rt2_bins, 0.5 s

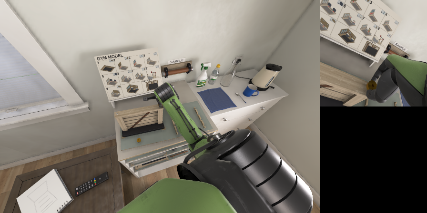R 494 -289 244, 0 -1 -100, 86 -52 1, 12, tips 15 27 124, 16 64 125, 7 45 62, -10 43 55. Base. Head -33 52. Camera 113 -41 791, 52 -34 -79, -55 -84 0

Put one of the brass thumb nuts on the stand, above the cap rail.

0 128 128 120 129 128 130 255 128 128 128 128 128 128 128 128 128 128 128 128 128 128 128 128 128
